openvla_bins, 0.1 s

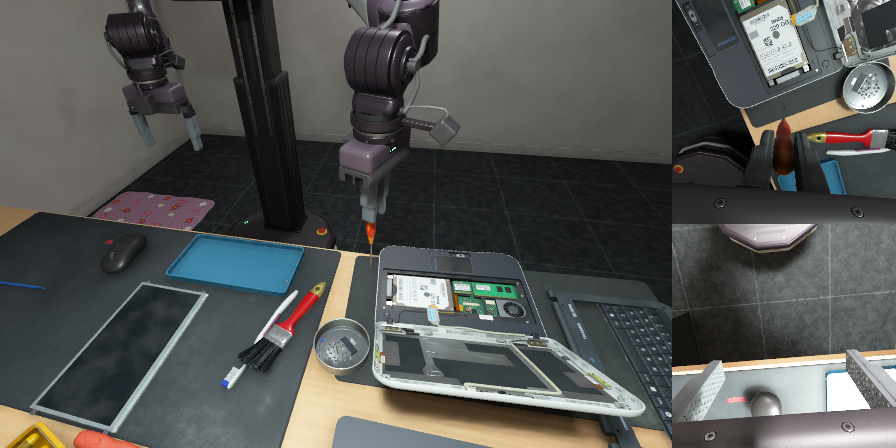R -359 -180 730, 4 78 63, 97 11 -20, 110. L 58 -22 509, 4 78 62, -59 52 -61, 17. Camera 1227, -4 -78 -63

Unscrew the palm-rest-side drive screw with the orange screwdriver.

128 128 128 128 128 128 255 134 128 128 129 155 150 1
